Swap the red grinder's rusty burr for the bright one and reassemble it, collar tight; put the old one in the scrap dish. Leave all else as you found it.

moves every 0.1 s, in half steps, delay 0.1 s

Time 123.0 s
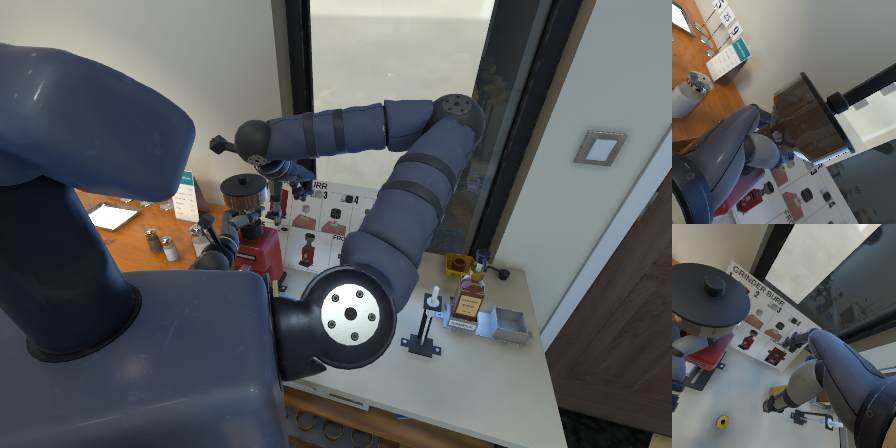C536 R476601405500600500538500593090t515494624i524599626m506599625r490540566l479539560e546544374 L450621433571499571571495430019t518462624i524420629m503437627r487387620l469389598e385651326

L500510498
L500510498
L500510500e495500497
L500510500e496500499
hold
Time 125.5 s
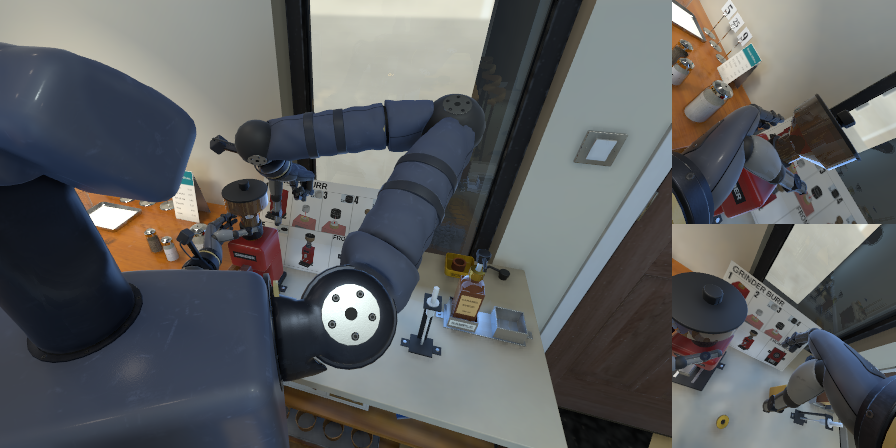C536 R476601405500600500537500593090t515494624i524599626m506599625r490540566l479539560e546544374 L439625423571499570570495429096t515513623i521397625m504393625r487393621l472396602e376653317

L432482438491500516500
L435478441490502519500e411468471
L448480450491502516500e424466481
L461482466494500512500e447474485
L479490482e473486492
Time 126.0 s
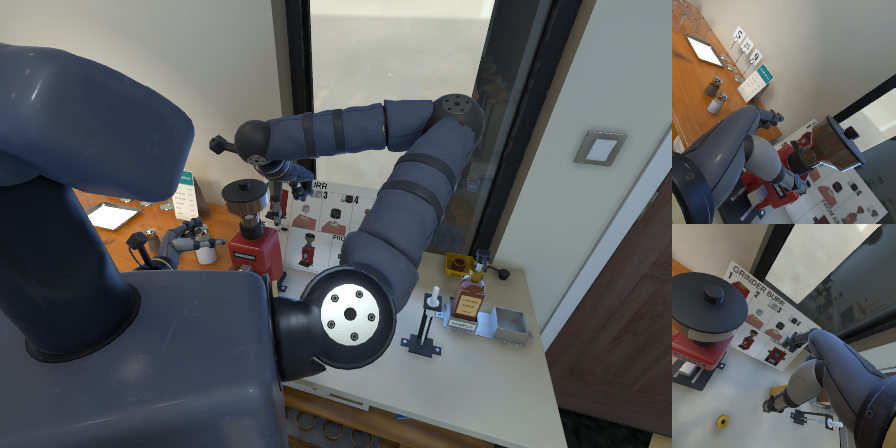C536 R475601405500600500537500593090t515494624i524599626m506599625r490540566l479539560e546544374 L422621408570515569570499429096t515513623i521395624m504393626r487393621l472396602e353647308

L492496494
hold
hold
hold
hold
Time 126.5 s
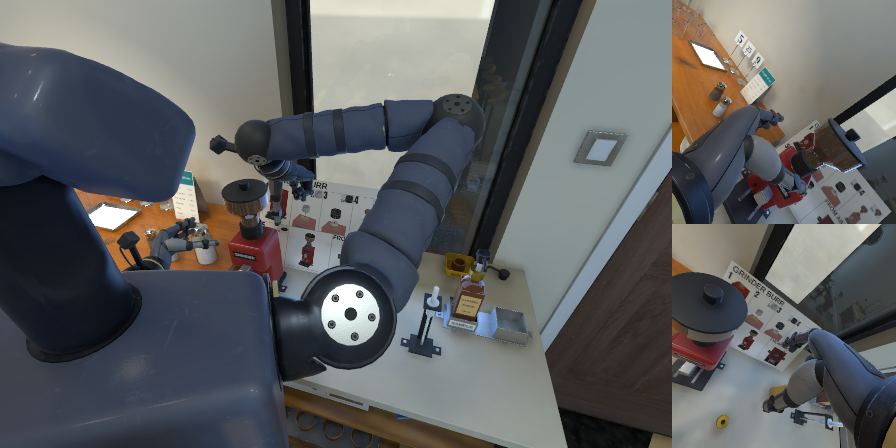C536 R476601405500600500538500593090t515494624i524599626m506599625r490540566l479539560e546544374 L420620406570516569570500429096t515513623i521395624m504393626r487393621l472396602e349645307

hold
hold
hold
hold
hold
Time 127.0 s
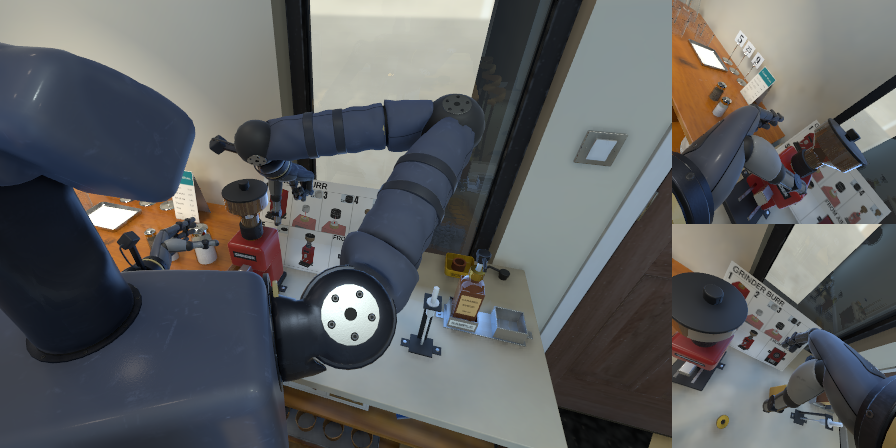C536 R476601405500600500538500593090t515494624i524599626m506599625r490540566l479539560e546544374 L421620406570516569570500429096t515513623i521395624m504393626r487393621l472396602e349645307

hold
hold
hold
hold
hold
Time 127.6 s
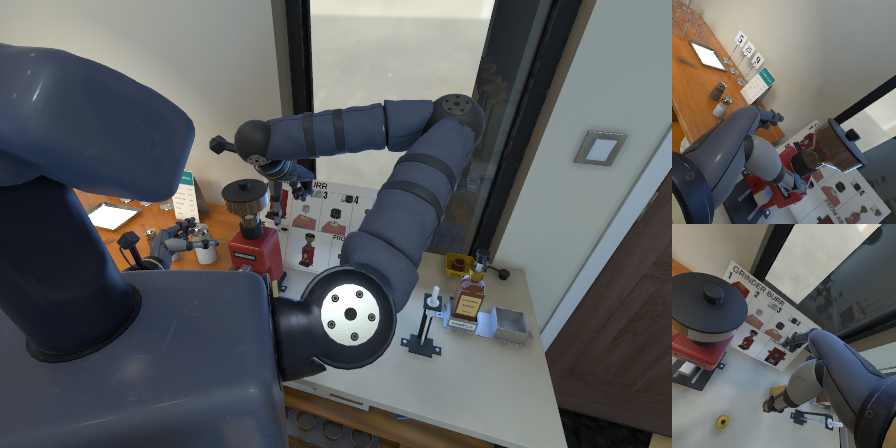C536 R476601405500600500537500593090t515494624i524599626m506599625r490540566l479539560e546544374 L421620406570516569570500429096t515513623i521395624m504393626r487393621l472396602e349645307

done
